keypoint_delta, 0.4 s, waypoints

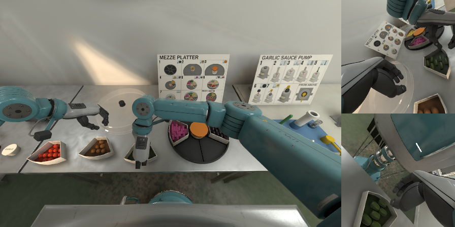R -115 464 150, -25 96 8, -2 8 -100, 16, tips 15 31 124, 24 62 125, 6 62 125. L -287 394 253, 0 100 0, -69 0 -73, 16, tips 15 -31 124, 24 -63 125, 7 -62 125. Base. Head 0 52. Camera 566, 0 78 62, 100 0 0

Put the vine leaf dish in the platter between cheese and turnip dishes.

R484523498493498500500499492t500500500i500500500m500500500 L498499500497501496503501503t500500500i500500500m500500500 B500500500 E500500
